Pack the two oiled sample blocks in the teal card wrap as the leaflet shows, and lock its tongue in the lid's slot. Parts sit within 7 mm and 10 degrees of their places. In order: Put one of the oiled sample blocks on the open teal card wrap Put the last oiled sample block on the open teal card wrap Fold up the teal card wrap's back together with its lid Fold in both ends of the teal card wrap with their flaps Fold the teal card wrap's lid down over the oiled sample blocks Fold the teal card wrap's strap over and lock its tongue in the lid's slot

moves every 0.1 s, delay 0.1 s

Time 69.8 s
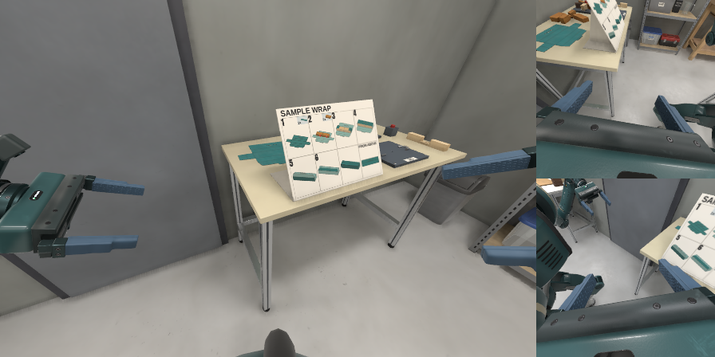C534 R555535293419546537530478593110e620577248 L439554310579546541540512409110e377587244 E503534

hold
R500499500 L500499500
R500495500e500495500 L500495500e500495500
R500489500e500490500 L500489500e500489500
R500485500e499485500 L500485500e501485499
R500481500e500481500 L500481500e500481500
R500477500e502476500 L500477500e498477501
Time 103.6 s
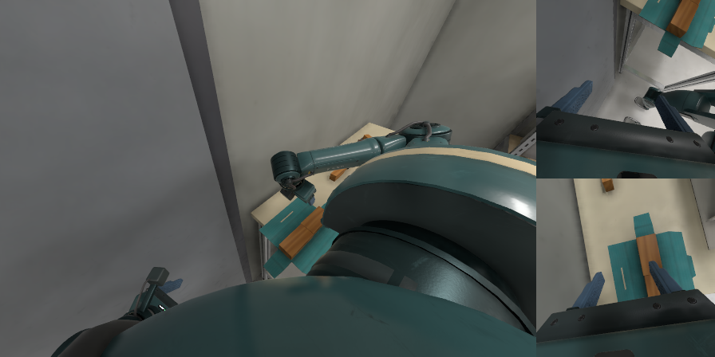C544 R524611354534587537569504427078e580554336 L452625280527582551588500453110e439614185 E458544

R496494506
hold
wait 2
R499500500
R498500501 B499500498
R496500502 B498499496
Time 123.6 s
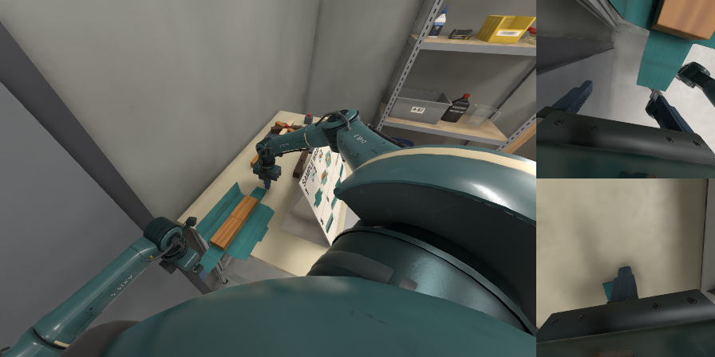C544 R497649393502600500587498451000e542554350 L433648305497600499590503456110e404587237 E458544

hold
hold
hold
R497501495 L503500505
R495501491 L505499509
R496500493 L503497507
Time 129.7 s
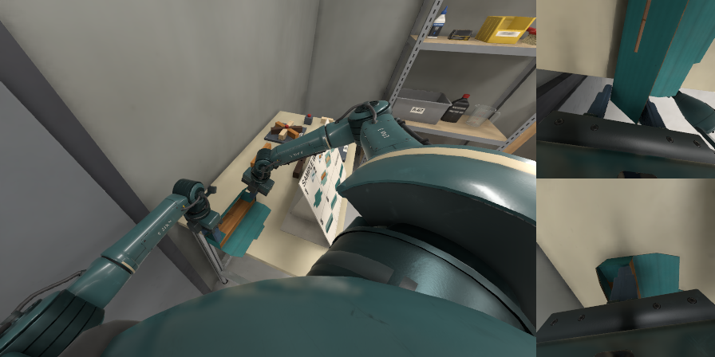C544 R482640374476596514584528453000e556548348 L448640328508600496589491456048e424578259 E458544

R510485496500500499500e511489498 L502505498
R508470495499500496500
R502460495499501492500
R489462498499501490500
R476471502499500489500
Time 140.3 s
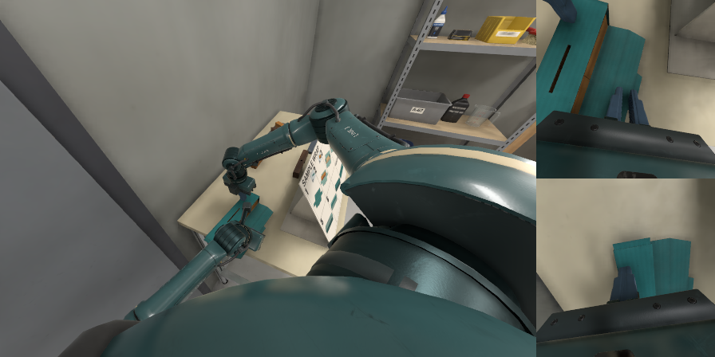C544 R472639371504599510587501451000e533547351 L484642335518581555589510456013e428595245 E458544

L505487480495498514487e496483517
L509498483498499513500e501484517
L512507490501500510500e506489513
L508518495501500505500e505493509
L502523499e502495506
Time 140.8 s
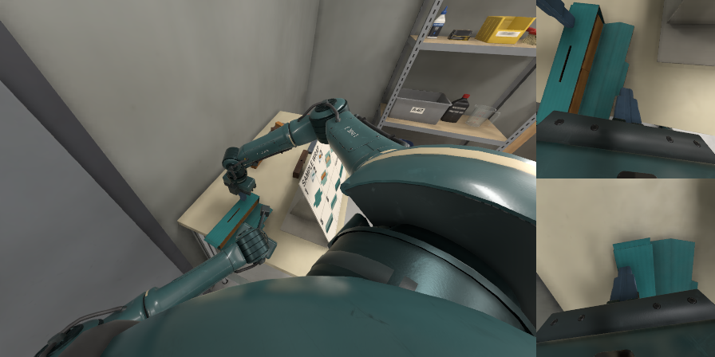C544 R472639371504599510587501451000e533547351 L488642328501584554587526458000e429589253 E458544

L500517500e501498502
hold
hold
hold
L495501498501502496500
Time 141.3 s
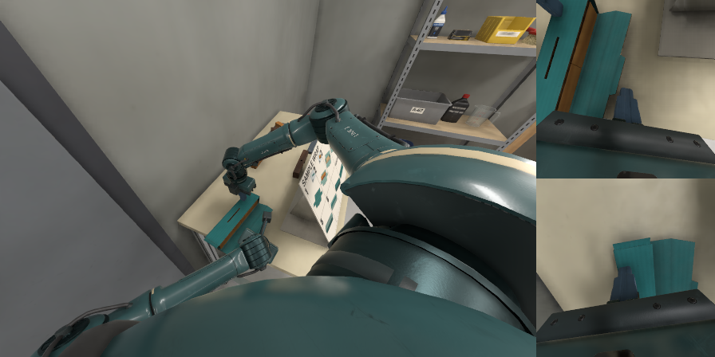C544 R473639371504599510587501451000e533547351 L488646328501584554587526458000e429588253 E458544

L491501495503505493500
L489500493503506492500
L490499494503505492500
L491500498501503494500
L492500503499501496500
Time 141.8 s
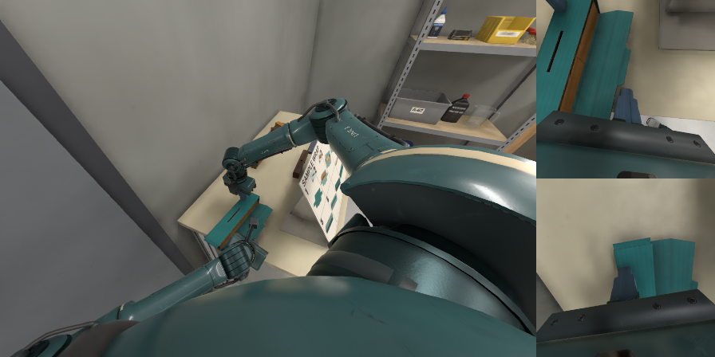C544 R473639371504599510587501451000e533547351 L483646325516581557586517452000e417589247 E458544

L494494505
L494487504499500498500
L492484505498500497500
L490485507497500497500
L487486508498499497500
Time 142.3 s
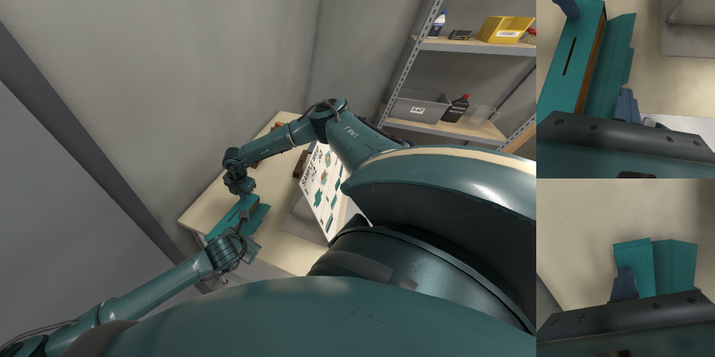C544 R473639371504599510587501451000e533547351 L480639327521581554586511450000e413585247 E458544

L484486510498499496500
L482489511497500496500
L480491512496499495500
L478494513496499495500
L480496512497500497514
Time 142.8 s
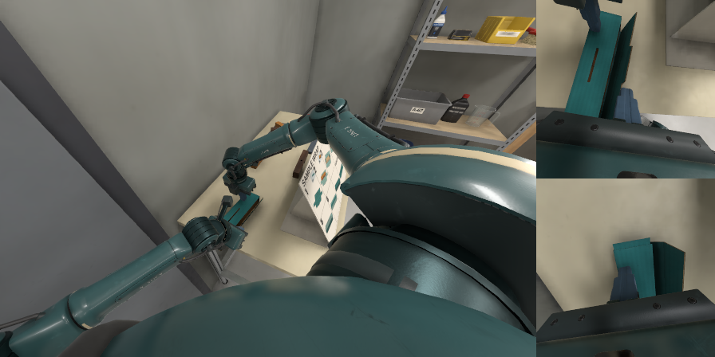C544 R472639371504599510587501451000e533547351 L471632332529581551587500450000e407580248 E458544

L497499502499500499512
L517499491500499501524
L527498487
L526497490
L516498495
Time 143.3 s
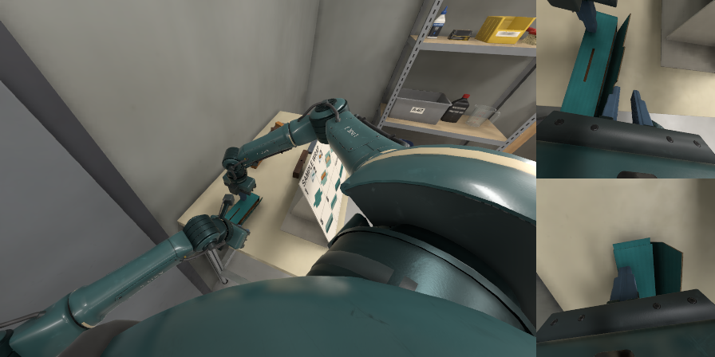C544 R473639371504599510587501451000e533547351 L478631329528582550587500451026e409581248 E458544

L506500499
hold
hold
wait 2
L505505507500501500500
L510510513
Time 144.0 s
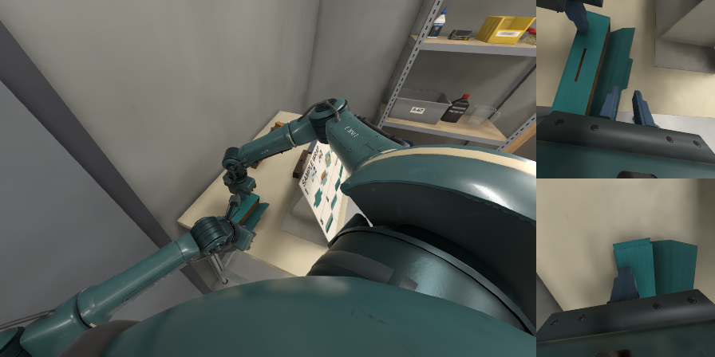C544 R473639371505599510587501451000e533547351 L480631329528582550587500451026e411581249 E458544

L510515515
L507517513500500500494e513502507
L502512508499500498500
L498504505498500496488
L495501503496500493500
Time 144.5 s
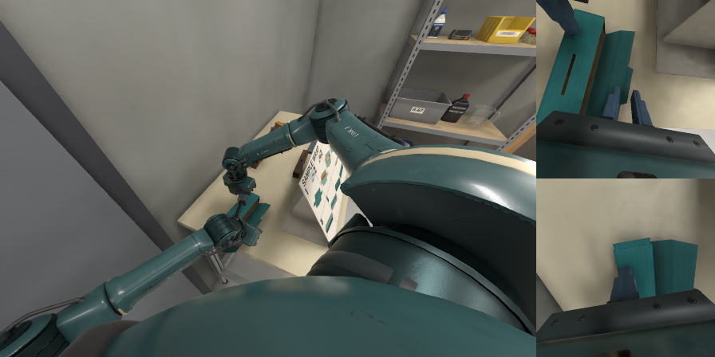C544 R473639371504599510587501451000e533547351 L483637334530582549587498450016e417582252 E458544

L494503503494500491500
L496508502494499491500
L498513501495499492500
hold
L495506503
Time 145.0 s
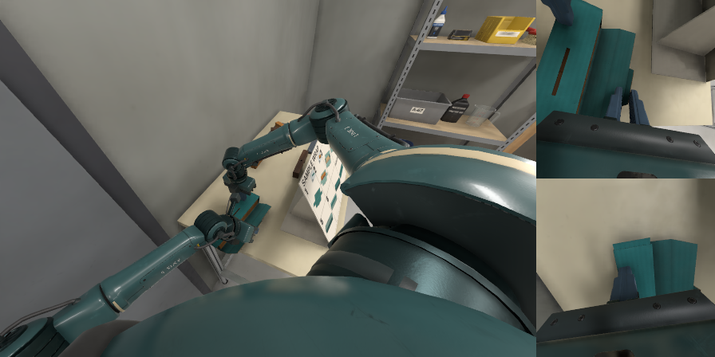C544 R472639371504599511587501451000e533547351 L484639334544580541584479451014e417584251 E458544

L495503503500499501500
hold
hold
hold
hold
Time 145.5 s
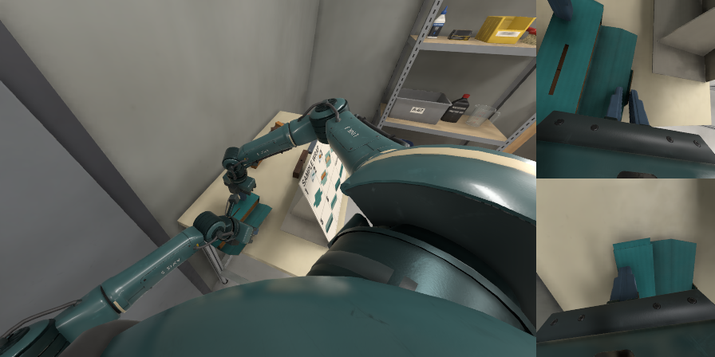C544 R473639371504599511587501451000e533547351 L483639334544580542585479451013e417584251 E458544

hold
hold
L499509501498499498500
L500515500497499496500
L500516500498500497500
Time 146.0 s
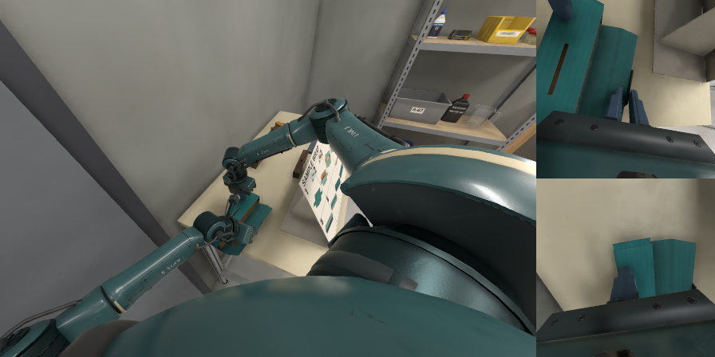C544 R473639371504599511587501451000e533547351 L484642334546579541584476452013e418585251 E458544

L499514500
L496509502
L493504504500500502500
L492503504503500507500
L493504504507499513500
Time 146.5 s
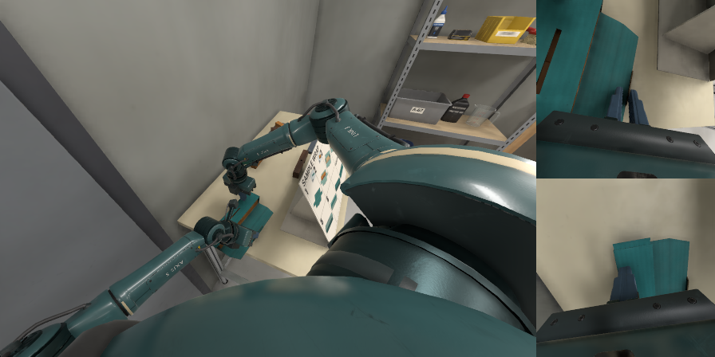C544 R472639371504599511587501451000e533547351 L483646335546579540584476451013e419586251 E458544

L495506503509499515500
L497507502508500515500
L498507501505500510500
L498504501503500506500
L498491501503500507500
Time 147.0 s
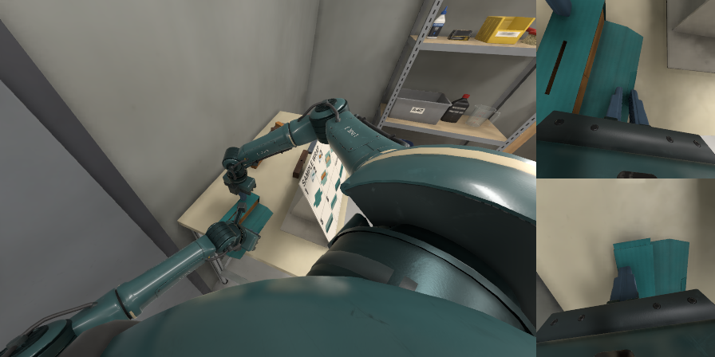C544 R473639371504599511587501451000e533547352 L482647335529581551587500450013e420586251 E458544

L499478499504499509500
L502477489500499513500
L503487480496498515487
L509497483499498513500
L512507489502500509500
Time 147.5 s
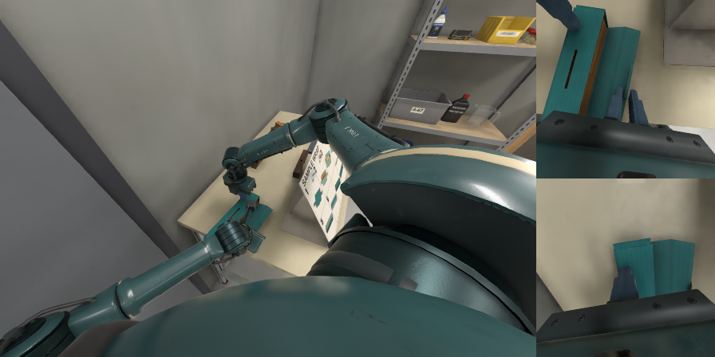C544 R473639371504599511587501451000e533547351 L483638329510585551585519451006e421583254 E458544

L509517495502500505500e511504502
L503522499
L500516500
hold
hold
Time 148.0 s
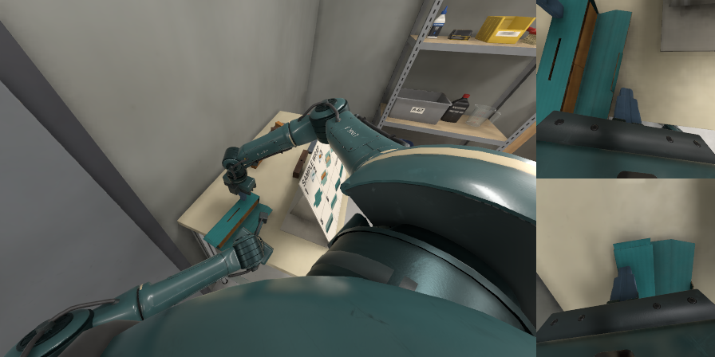C544 R473639371504599511587501451000e533547351 L486646327504584554584526452000e425585254 E458544

hold
L494502504500501500500
L488501506
L489495505
L493489504
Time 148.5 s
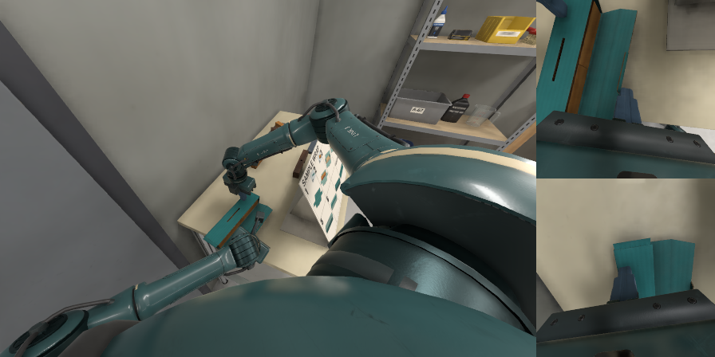C544 R473639371504599511587501451000e533547351 L483645328505584554583526451000e422584254 E458544

L491485505
L489484507
L486485509499500500500
L484485510498500499500
L481486512498500497500
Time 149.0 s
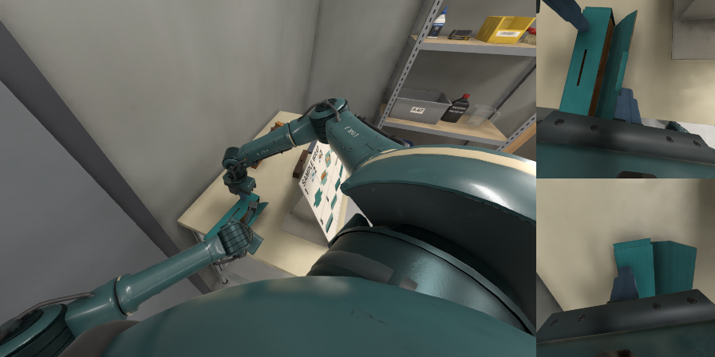C544 R472639371504599511587501451000e533547351 L477636332506585553583525451000e417579255 E458544

L479488513498499496500
L477492514496499495500
L478496513495500493500
L482500510494500491500
L487502507493500489500
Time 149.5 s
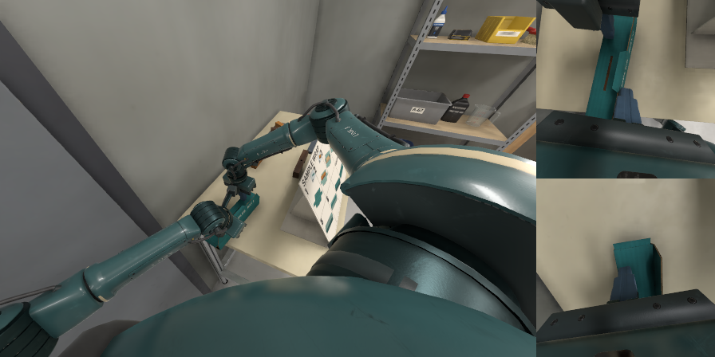C544 R472639371504599511587501451000e533547351 L467632338517587546586510449000e411575254 E458544

L489504506493499489500
L490507506494499489500
L492508505495500492500
L494509504497500496500
L497508502
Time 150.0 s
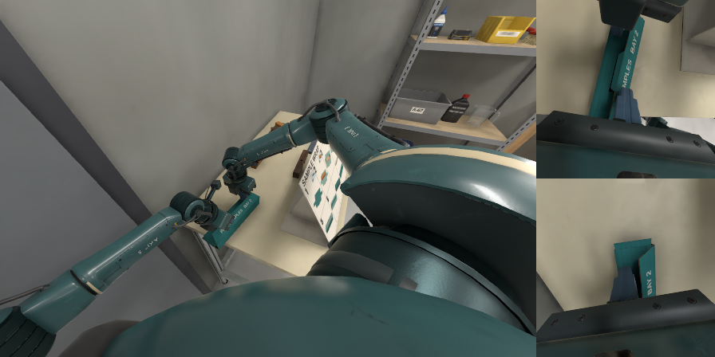C544 R472639371504599511587502451000e533547351 L463634340532587538586490449000e411576254 E458544

L500506500499500500500
L501505499
hold
hold
L501506499
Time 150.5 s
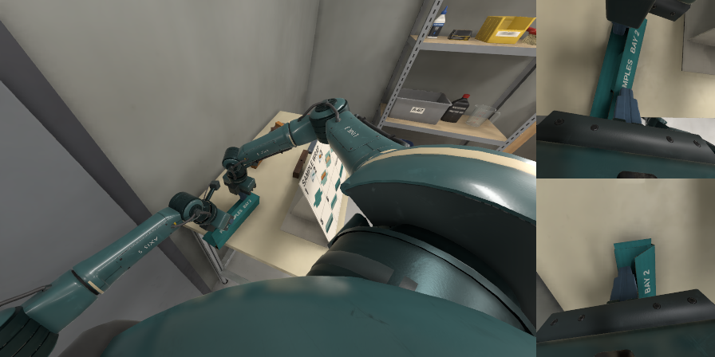C544 R472639371504599511587501451000e533547351 L463634340532587538586490449000e412576254 E458544

L501507499
L501508499
L501508499
L500509499
L499509500
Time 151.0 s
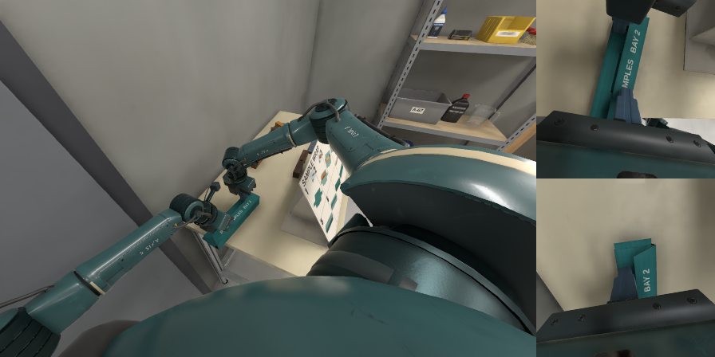C544 R472639371504599511587502451000e533547351 L463636341533587538586490449000e412577254 E458544

L498511501
L498512501
L498514501
L499516500
L499516500
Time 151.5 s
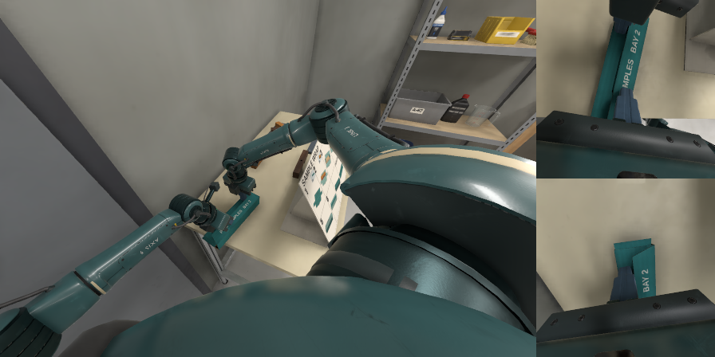C544 R472639371504599511587502451000e533548352 L463636341533586538585490449000e412577254 E458544

hold
hold
L501510499
L502504498
L503501498
L503500498
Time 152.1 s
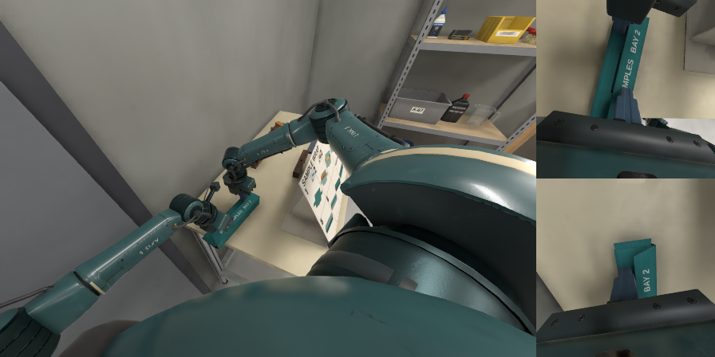C544 R472639371504599511587501451000e533547351 L463635340532587538586490449000e412576254 E458544

hold
L501502499
hold
hold
hold
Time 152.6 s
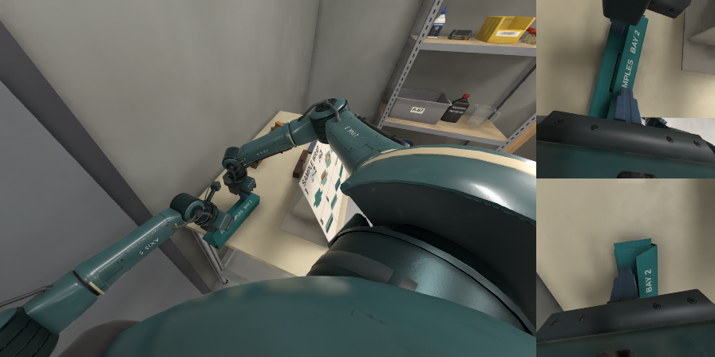C544 R472639371504599511587501451000e533547351 L464635340533587537586490449000e412576254 E458544

L500505500
L500506500
L500507499
L500507499
L500508500
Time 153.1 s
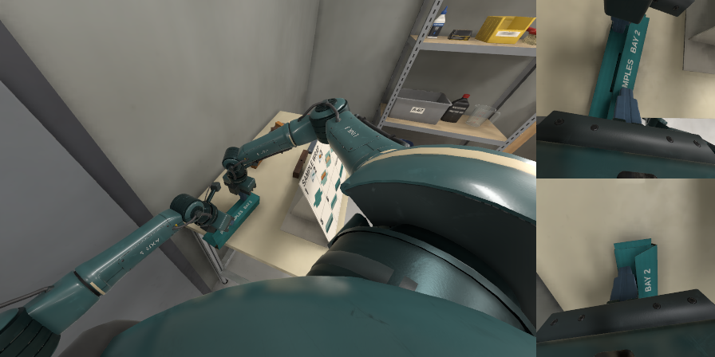C544 R473639371504599511587501451000e533547351 L463636340533587538586490449000e412577253 E458544

L499508500
L499507500
L498508501
L499510500
L500510500
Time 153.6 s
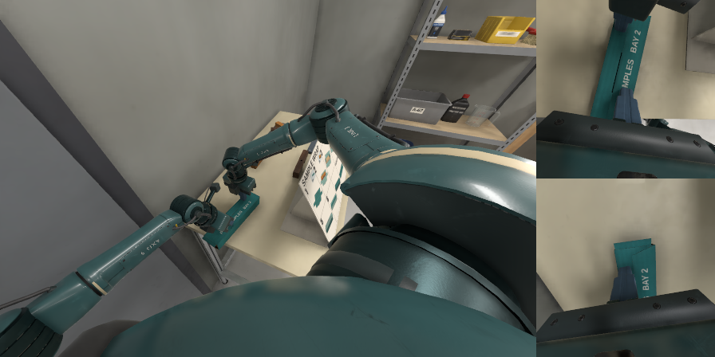C544 R473639371504599511587501451000e533548352 L463637341533587538586490449000e413577254 E458544

hold
R504509498
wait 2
R504497498 L500498499
R506487500 L498489497
R509484509497501501500 L491487488498500503500
R515490515496502502500 L482494476496501505500
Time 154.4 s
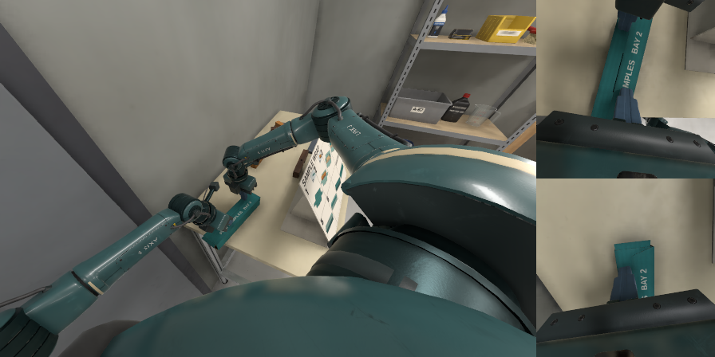C544 R474635370505599509587500451000e537545351 L462634339532587537586490450000e409575252 E458544

R518496519495502502500 L476499471494501506500
R518498520495502503500 L475501470494501507500
R518500520495502503500 L476502470494501507500
R518503520495502503500 L477504470494501506500
R515509517495502503500 L477508471494501506500
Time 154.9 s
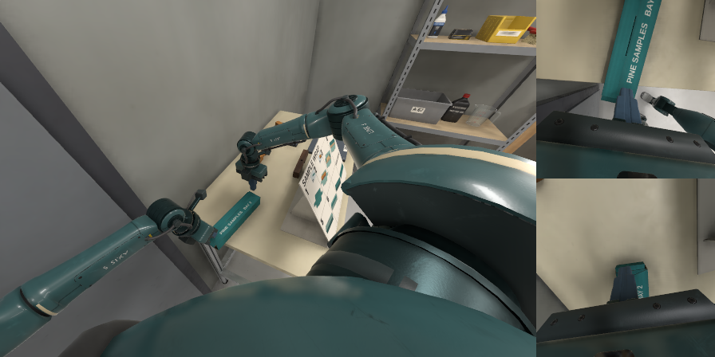C544 R484634381500600500585500448000e544546351 L449633323521594527586496449000e398572244 E458544

R512516514495503503500 L479513474494502506500
R505522506495503503500 L486522484495502506500
R500523498496502503500 L494530494495501506500
R495515492 L504521505496501504500
R491504487e496498501 L508506512
